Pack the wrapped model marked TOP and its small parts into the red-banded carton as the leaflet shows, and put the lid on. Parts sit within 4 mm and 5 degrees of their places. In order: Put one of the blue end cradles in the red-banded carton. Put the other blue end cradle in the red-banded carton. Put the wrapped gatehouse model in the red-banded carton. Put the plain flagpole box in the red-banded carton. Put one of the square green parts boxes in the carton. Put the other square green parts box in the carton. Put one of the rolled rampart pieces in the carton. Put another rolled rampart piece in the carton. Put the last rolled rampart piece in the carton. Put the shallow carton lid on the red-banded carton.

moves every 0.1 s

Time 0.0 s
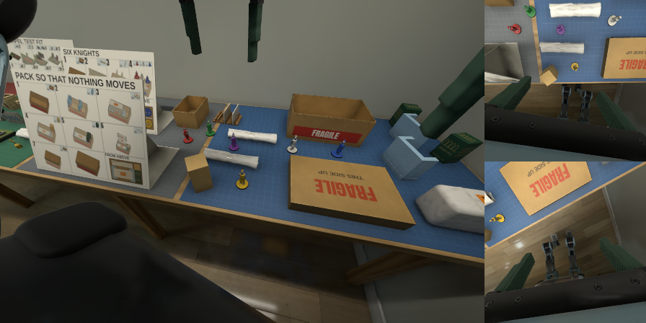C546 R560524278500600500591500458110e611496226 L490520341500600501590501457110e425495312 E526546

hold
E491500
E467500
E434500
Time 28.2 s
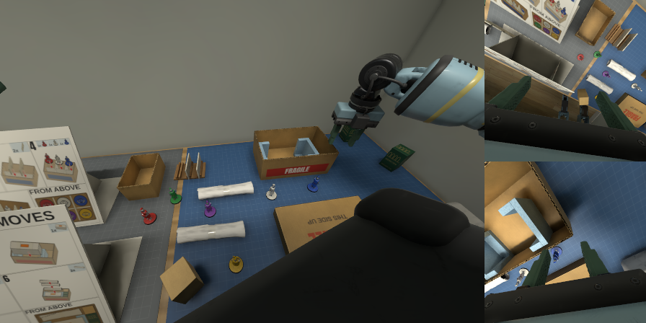C546 R581587357500600501599500483052e630541297 L404522298499600501590501544110e388503232 E474546

R538506461499525500509
R537505461499525500500e523516454 Le500500499
R537506462500524500509
R537506462500524500500
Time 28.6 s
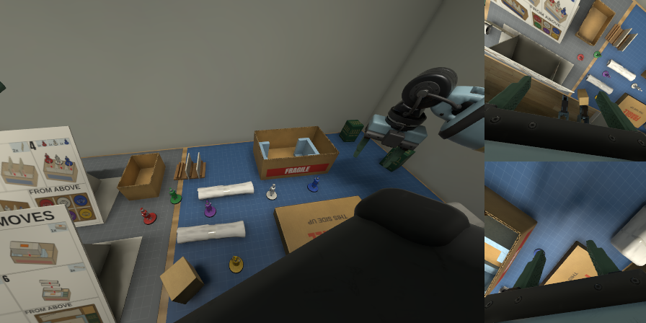C546 R600590338500600501583501444070e641548276 L404522298499600501590501544110e388502232 E474546

R537505462499524500509
R537505462499524500500
R537506462499524500509e506497446
R537505462500524500500e503487446
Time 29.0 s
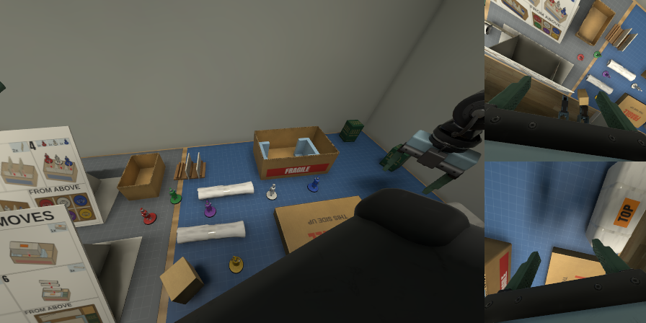C546 R617592321500600500556500417088e646551253 L404522298499600501590501544110e388502231 E474546

R537504461500524500509e499487446
R536504463500523500500e495494452
R533505466499521500503e493500459
R526504473499517500500e493502469
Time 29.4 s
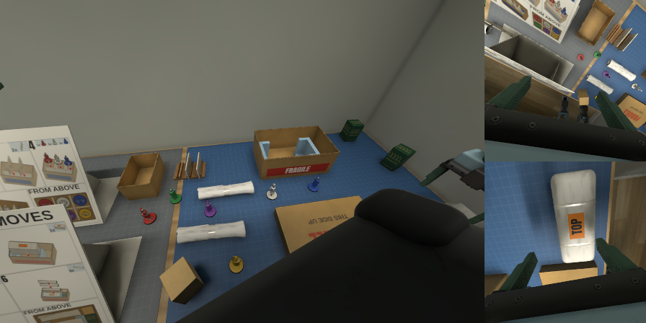C546 R632593305499600500525500403100e644547231 L405521298499600501590501544110e389502232 E474546

R518502482500512500500e495501479
R509501491500506500500e497500489
Re499500497
hold
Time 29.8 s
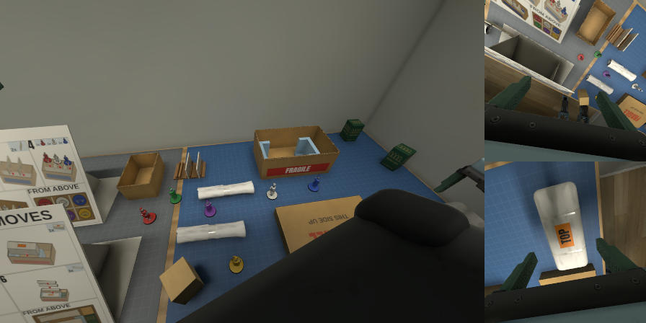C546 R636593302499600500517500401100e643547225 L405521298499600500590501544110e389502232 E474546

hold
R505512499500500499500
R509523499
R507526500
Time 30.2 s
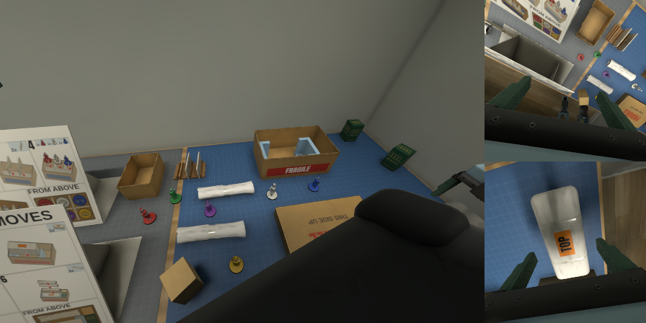C546 R638599302500600500517500401100e643548224 L405521298499600501590501544110e389502232 E474546

R504525501e500507500
R502523500e500507502
R500520500e500504502
R500512500e499505500
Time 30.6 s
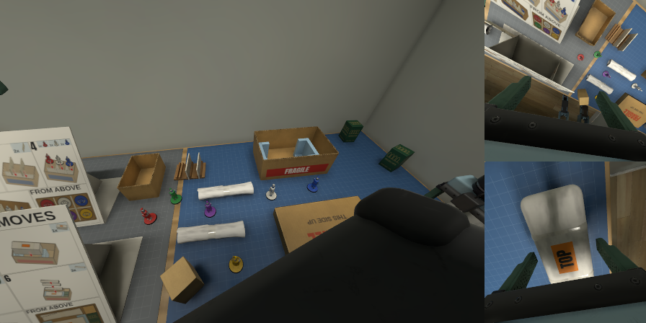C546 R639611302500600500517500401100e642551225 L404522298499600501590501544110e388502232 E474546

Re499504500
R500500500500501500500
R499499500500501500494
hold
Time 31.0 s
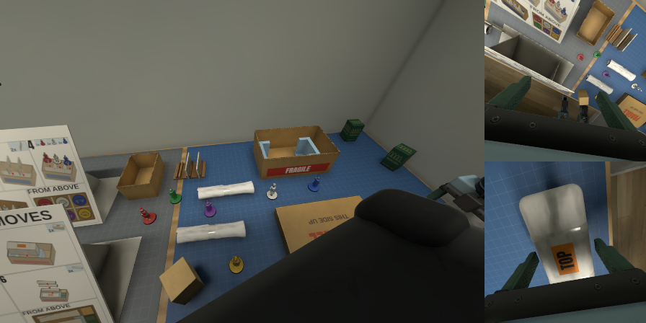C546 R639609302500600500516500401094e642551224 L405521297499600501590501544110e389502231 E474546

R500500500500500500494
hold
R500500500500500500494
R500500500
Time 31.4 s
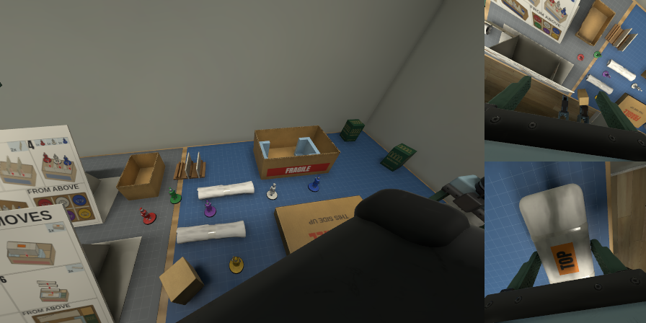C546 R639609302500600500516500401083e642551224 L405521298499600501590501544110e389502231 E474546

R500500500500500500494
hold
R500500500500500500494
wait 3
R500488500
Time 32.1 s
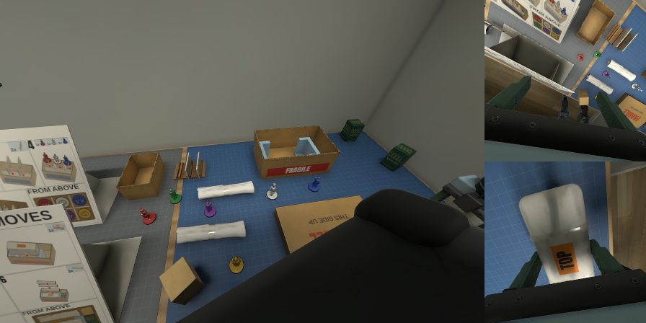C546 R639609301500600500516500401078e642551224 L405521298499600501590501544110e389502231 E474546

R500474500
R500458500e501492500
R498447500e502491504
R493445504e503479508
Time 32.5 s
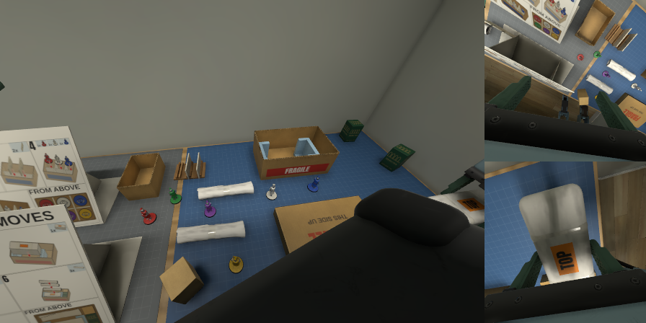C546 R638594302500600500516500401078e642548225 L405522298499600501590501544110e388502232 E474546

R485451508e504472513
R471466516e505473520
R458482523e505476529
R452493526e505487537
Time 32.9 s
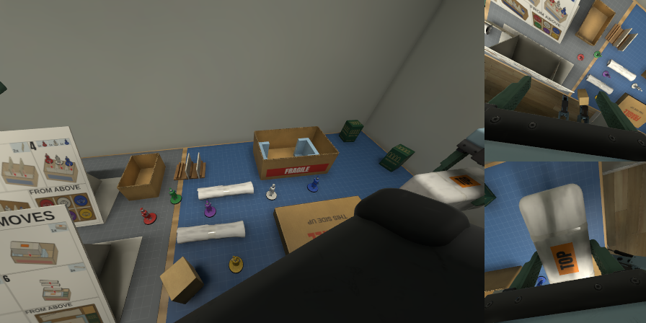C546 R623579310500600500516500401078e644536234 L404522298499600500590501544110e388502232 E474546

R451497526500500500500e504495544
R451498525e503500546
R451498525e500503550
R451498526e496505554
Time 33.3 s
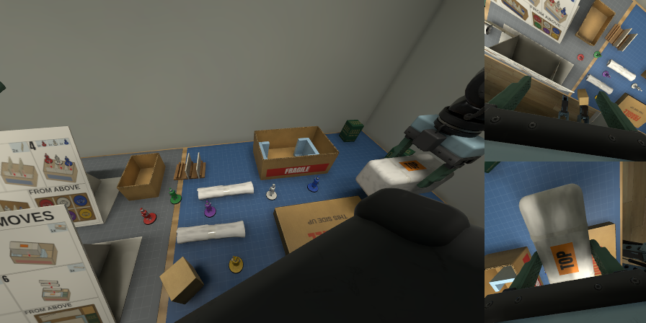C546 R601579321500600500516500401078e645536255 L404522298499600500590501544110e388502232 E474546

R451498526
R451498526501501500500
R451498525
R450498525500500500500
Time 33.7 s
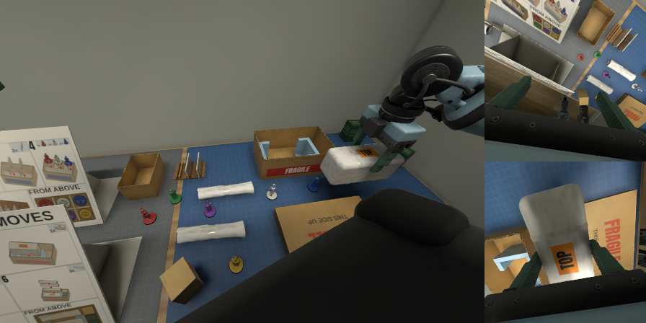C546 R579579332501600500515500401078e639539280 L405522298499600501590501544110e388502231 E474546

R451499526
R451499525e468510552
R451498525
R451496525
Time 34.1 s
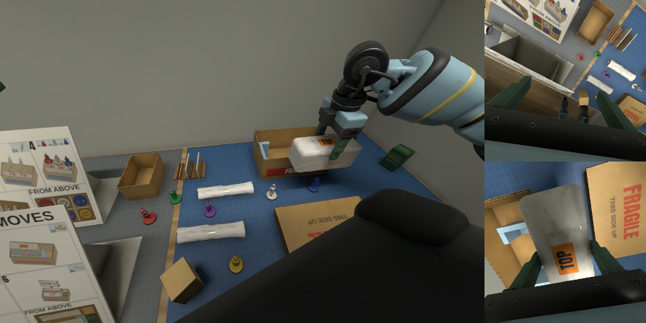C546 R560579342501600500515500401078e624544304 L404522298499600501590501544110e388502231 E474546

R451498525
R453498525
R456498522
R465498517501501500500e470495519
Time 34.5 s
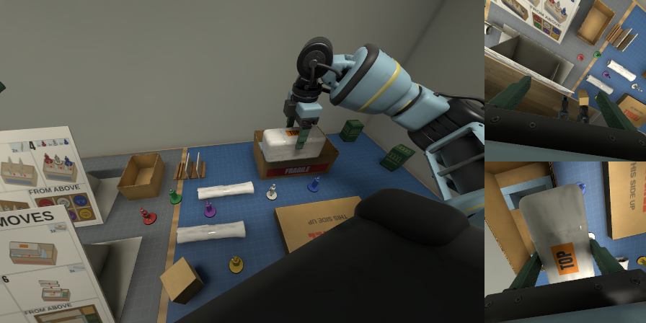C546 R537579353501600499515499401078e605547320 L404522298499600500590501544110e388502231 E474546

R476498512e481490511
R489497507e491493505
Re498497501
hold
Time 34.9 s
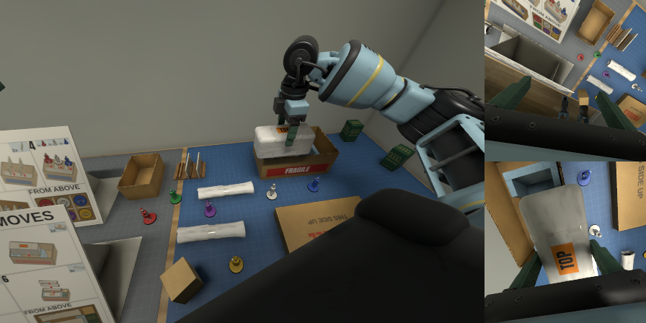C546 R532579356501600500514500401078e599544323 L405522298499600501590501544110e388502231 E474546

hold
hold
hold
R508498507
R516498516499500501500
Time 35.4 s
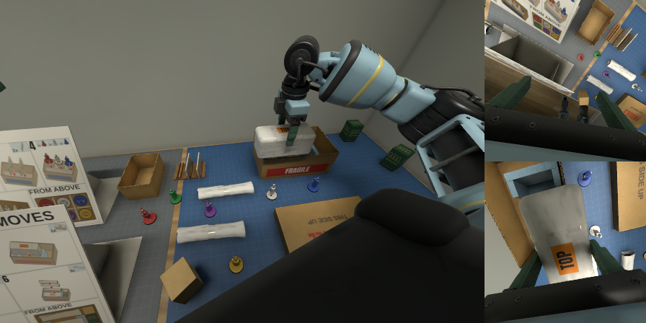C546 R534579357501600500514500401078e600544323 L404522298499600501590501544110e388502231 E474546

R521498522
R522499523500500501500
R515504516
R507510508500500500500
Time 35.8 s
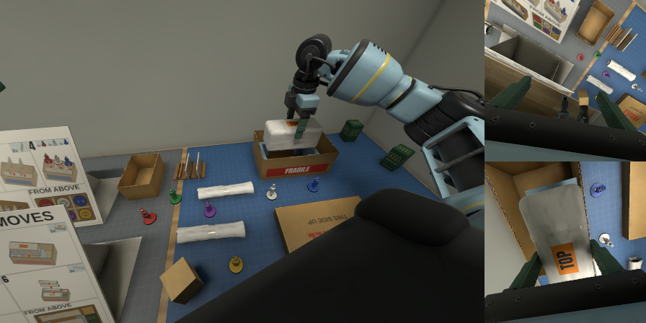C546 R542580366499600499514499401078e602545321 L404522298499600501590501544110e388502231 E474546

R503513503
R501513500
R500513499
R500514499
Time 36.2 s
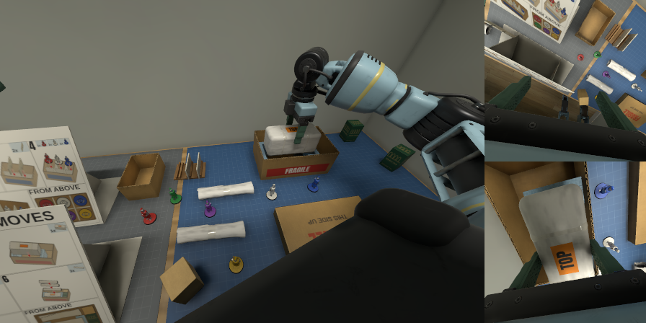C546 R543587367499600499514499401078e603547321 L404522298499600501590501544110e388502231 E474546

R500518499
R500522499
R500523499
R499521500
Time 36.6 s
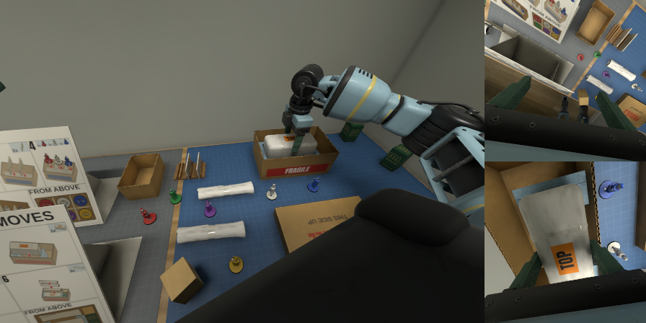C546 R543596366499600499514499401078e604551320 L404522298499600501590501544110e388502231 E474546

R499517500
R499513499
R500512499
R500510499
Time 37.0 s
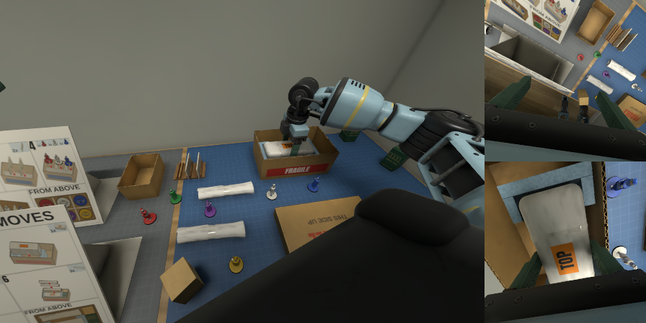C546 R543605366499600499514499401078e604553320 L404522298499600501590501544110e388502231 E474546

R500505500
hold
R500500500
hold
R500502499500500500510
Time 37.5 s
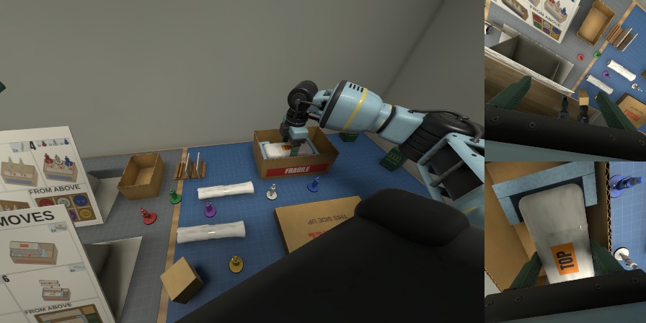C546 R542606367499600499514499401078e604554320 L404522298499600501590501544110e388502232 E474546

R500502499500500500507
hold
R500501499
R500498500
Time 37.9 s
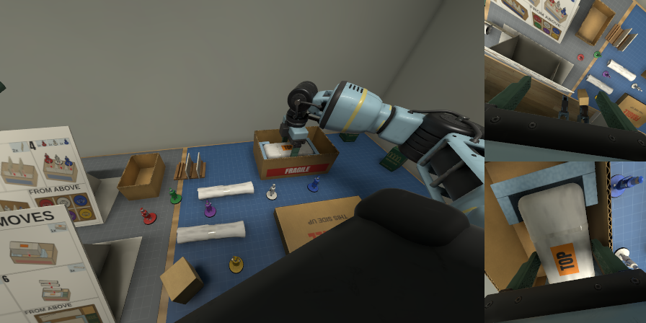C546 R542606366499600499514500401085e605554320 L404522298499600501590501544110e388502232 E474546

R500490500
R500480500e500490501
R501474500
R500471499
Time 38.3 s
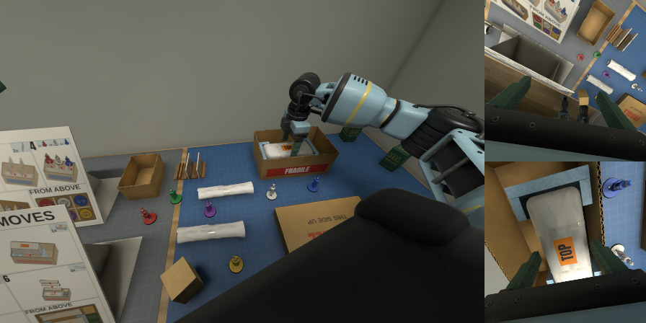C546 R543601367499600500514500401085e604551320 L404522298499600501590501544110e388502232 E474546

R497466497
R493464492499502500500
R482476478499506500500
R471492465500510500500
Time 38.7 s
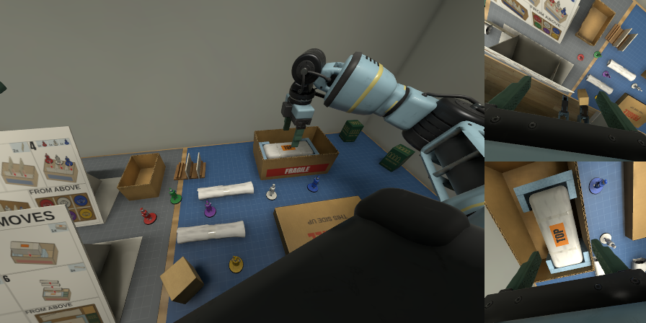C546 R539586362499600499510499401085e603547321 L404522298499600501590501544110e388502232 E474546

R467500459500511500500
R466502459500511500497e489499506
R466502458500512500500
R466502458500512500500
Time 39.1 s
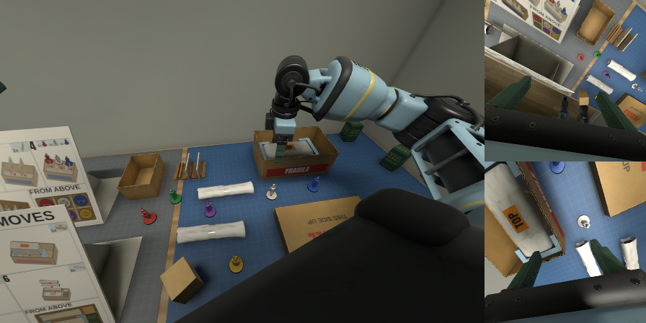C546 R524586343499600500492500400082e598547324 L404522298499600500590501544110e388502232 E474546

R466502458499512500500
R466502459499512500500
R466502459500511500500
R466502458500511500500
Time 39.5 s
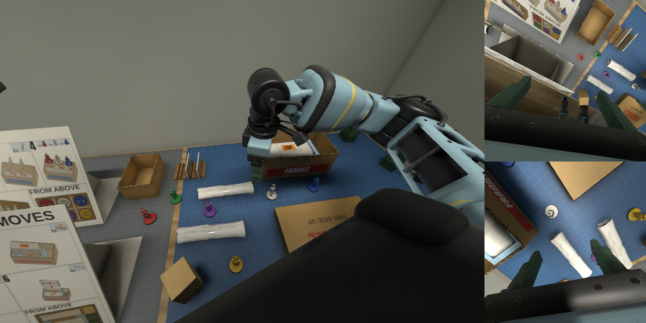C546 R509587324500600500475500403082e585549328 L404522298499600500590501544110e388502232 E474546

R465502458500512500497e459499509
R465502458500512500500e459493508
R466502458499511501500e457492505
R466502458499511501500
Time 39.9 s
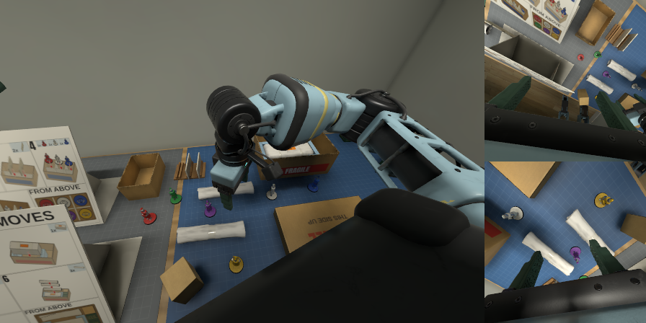C546 R494588305500600500458500409079e566546332 L404522298499600500590501544110e388502232 E474546

R466502458500512500500
R466502459500512500500
R466502459500512500500
R466502459500511501497
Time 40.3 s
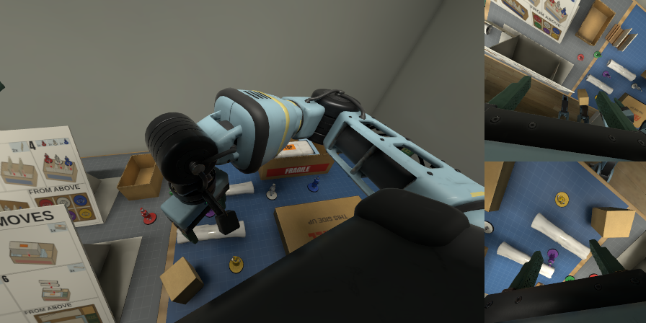C546 R481588289500600500444500417079e543546329 L405522298499600501590501544110e388502232 E474546

R467502460500511501500
R469502462500510500500
R477501471500508500500
R484501480499506501500
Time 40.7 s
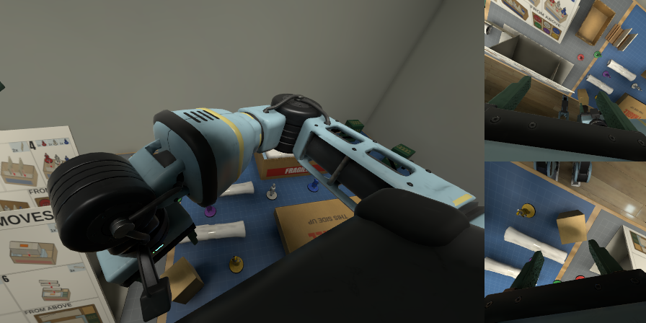C546 R467589270500600500431500428076e524545322 L405522298499600501590501544110e389502232 E474546

R492501490
R498500497
R500500500500500500500
R500500500
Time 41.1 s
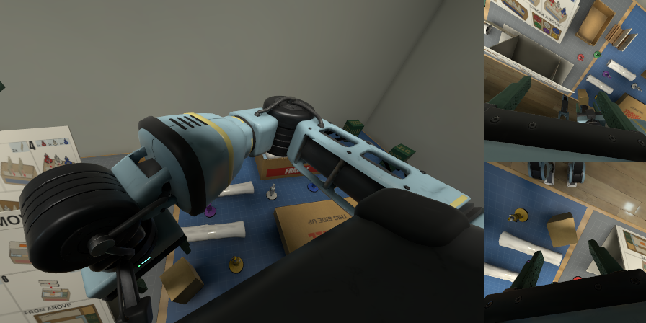C546 R465589267500600500429500430076e521545320 L405522298499600501590501544110e388502232 E474546

R501501499
R504509497
R507519494
R507523494500501499500
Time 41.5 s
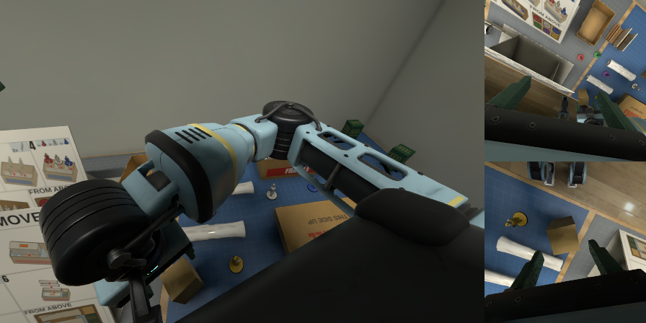C546 R467595266500600499429500430076e521548321 L405522298499600501590501544110e388502232 E474546

R505523496
R502522498
R501518500
R501511500
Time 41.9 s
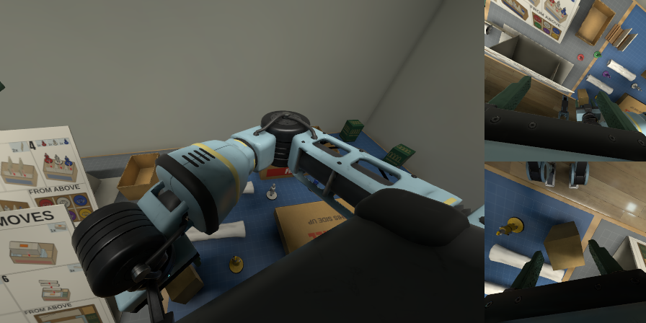C546 R468604265501600500428500430076e522553320 L405522298499600501590501544110e388502232 E474546

hold
hold
R500500500500500500494
hold
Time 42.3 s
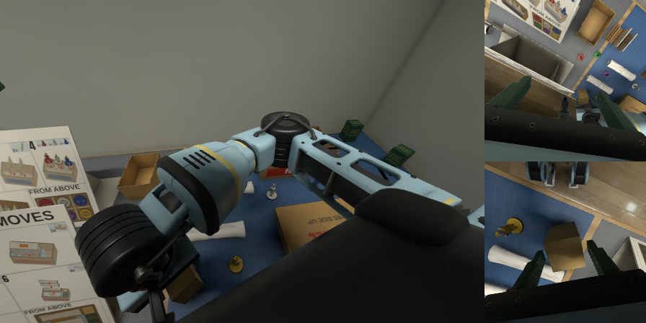C546 R468604265501600500428500430070e522554320 L405522298499600501590501544110e388502232 E474546

R500500500500500500494
hold
R500500500500500500494
hold
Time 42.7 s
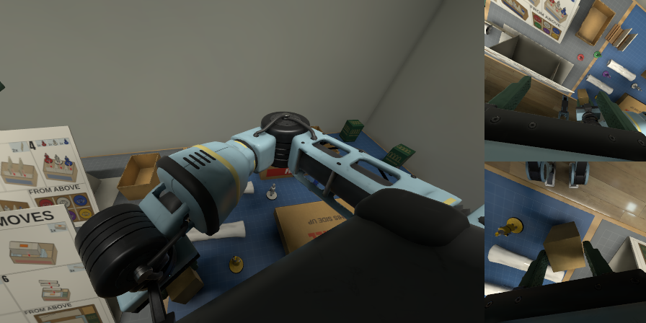C546 R468604265501600500428500430059e522554320 L405522298499600501590501544110e388502232 E474546

R500500500500500500494
hold
R500500500500500500494
hold
R500500500500500500494
hold
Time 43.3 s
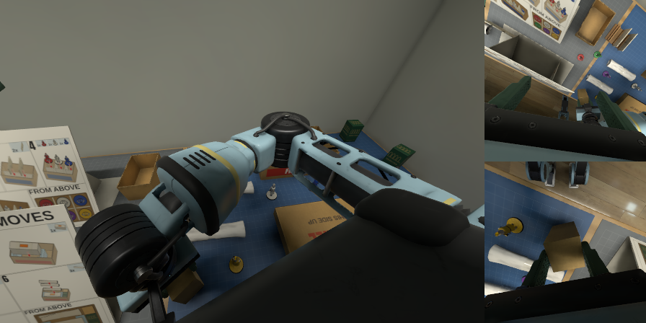C546 R468604265501600500428500430053e522554320 L405522298499600501590501544110e388502232 E474546

hold
R500487500
R500473500
R499460500
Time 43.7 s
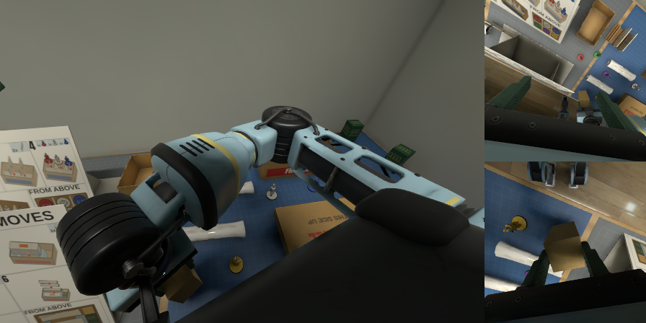C546 R468596265501600500428500430053e521551320 L405522298499600501590501544110e388502232 E474546

R500452500e498467500
R505449505500499500500e506454502
R511452512500497500500e516456505
R523467523501494500500e533464511
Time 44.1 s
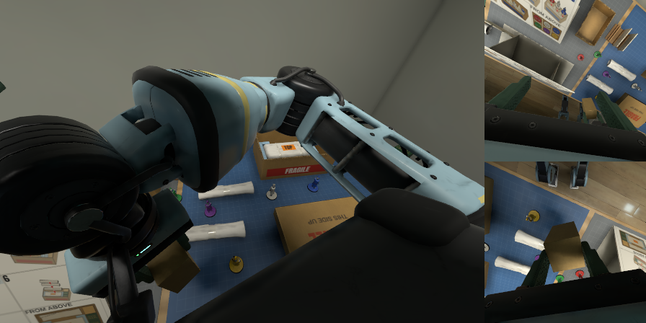C546 R471575269500600500431500428053e524534322 L404522298499600501590501544110e388502232 E474546

R533484534501492500500e546481516
R538494539501491500500e551499517
R539499540501490500500e552507514
R539500539502490499500e554507511
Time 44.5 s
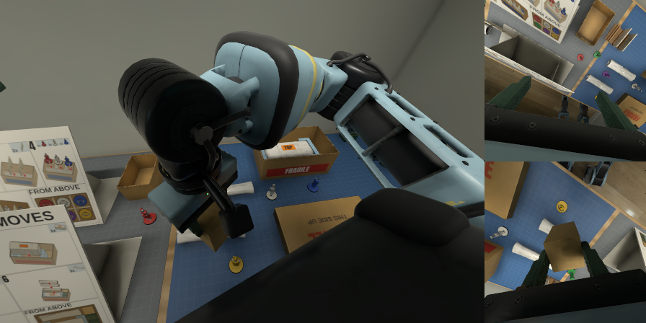C546 R485573284499600502440501420053e547530329 L404522298499600501590501544110e388502231 E474546

R539500539502491499500e558497505
R538500540502491500500e559496500
R539500540502490500500e557505497
R539500540502490499500e555508494
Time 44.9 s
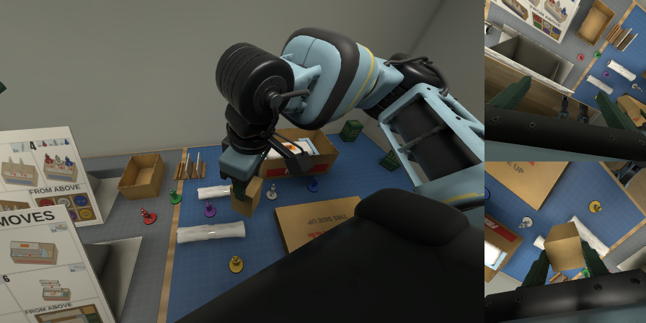C546 R503573302499600504453504412053e573531330 L404522298499600501590501544110e388502232 E474546

R538499539501491499500
R538499539502491499500
R539501539502490499500
R539500539502490499500
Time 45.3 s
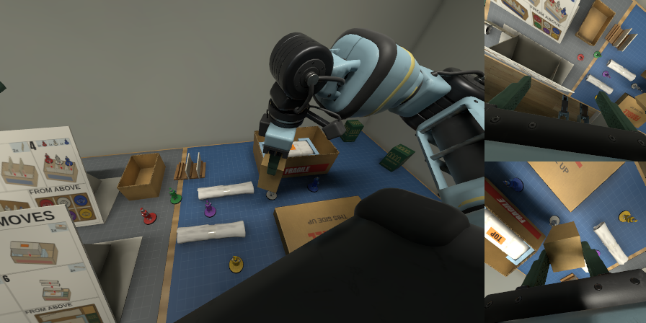C546 R522573322499600507468506405053e595536325 L404522298499600501590501544110e388502232 E474546

R539499539502490499500
R538499540502491499500
R539500540502491499500
R539500539502490499500e526503482
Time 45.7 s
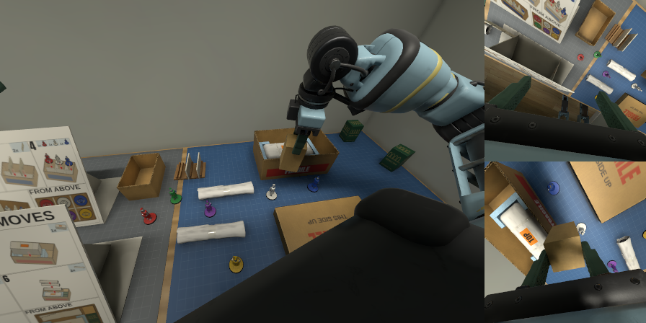C546 R539573340499600509482509402053e610539317 L404522298499600501590501544110e388502232 E474546

R538500539502490499500e521500484
R538499539502490499500
R538499539502490499500
R538500540502490499500
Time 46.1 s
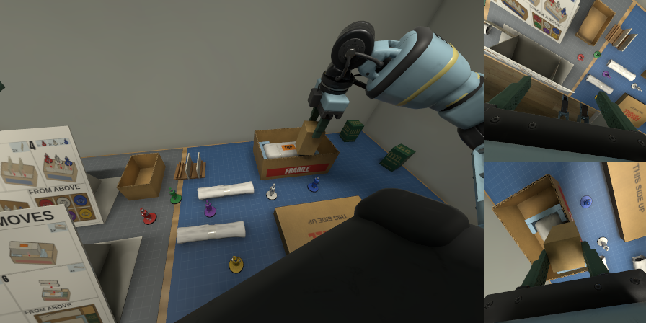C546 R556572357498599511498511401053e618540310 L405522298499600501590501544110e388502232 E474546

R538500539502491499500
R537500538502491499500
R534500535502491499500
R527499528502493499500
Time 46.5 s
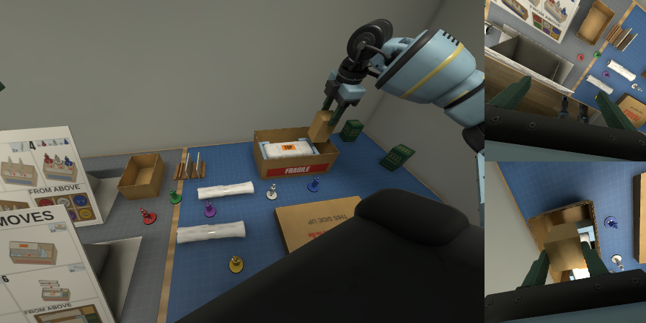C546 R571573374498599513511513402053e620541309 L405522298499600501590501544110e388502231 E474546

R518499520502495499500
R508500510
R502500503
hold
hold
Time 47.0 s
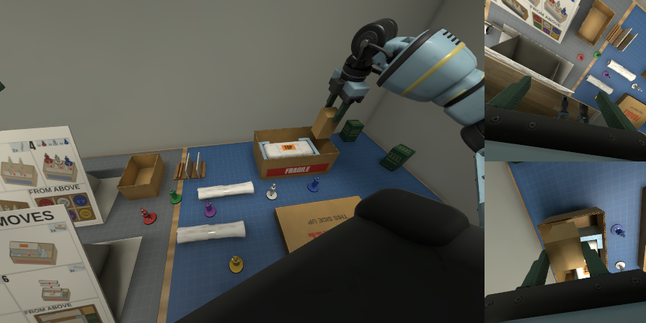C546 R575573378498599515514515402053e619541309 L404522298499600501590501544110e388502232 E474546

R498499511
R497500522e486495512
R496504523
R497508518
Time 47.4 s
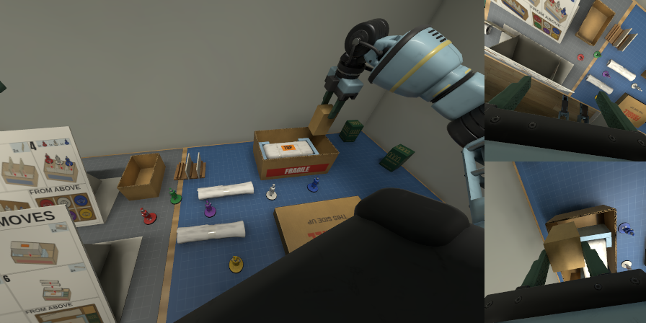C546 R574573385498599514514515402053e614540313 L404522298499600501590501544110e388502232 E474546

R500512509
R502513503
R502514501
R501516500
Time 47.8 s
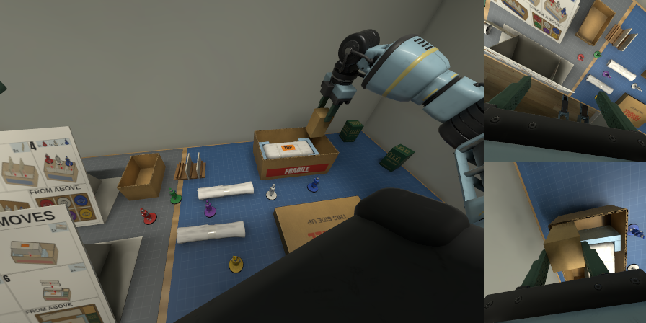C546 R574579388498599515514515402053e613541314 L404522298499600501590501544110e388503232 E474546

R501522500
R501526501
R500529501
R500530502
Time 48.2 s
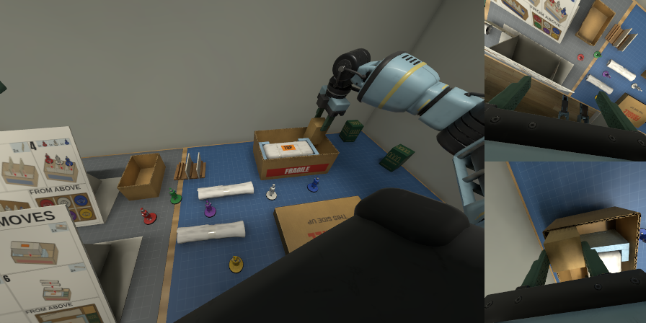C546 R574591388498599515514515402053e615545313 L404522298499600501590501544110e388502232 E474546

R500526502
R500521501
R501517501
R501514501
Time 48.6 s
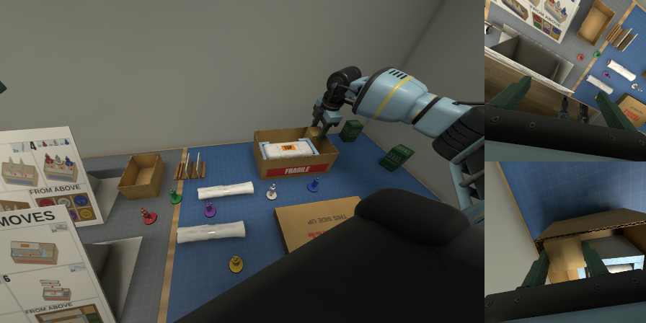C546 R574601389498599515514515402053e614548313 L404522298499600501590501544110e388502232 E474546

R501508501
hold
hold
hold
R501500500500500500510
